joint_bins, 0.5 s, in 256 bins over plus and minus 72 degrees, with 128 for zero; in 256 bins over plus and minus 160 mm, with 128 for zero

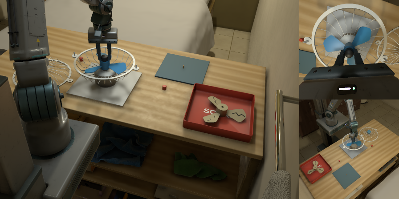R joints -32 27 -43 116 25 46 138, 499 -26 140, 1 0 -100, -28 96 -1, 29. Torso joints 500. Base. Camera -529 -448 816, 76 17 -63, 24 -97 4

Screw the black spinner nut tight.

128 128 128 128 128 128 128 107 128 128 128 128
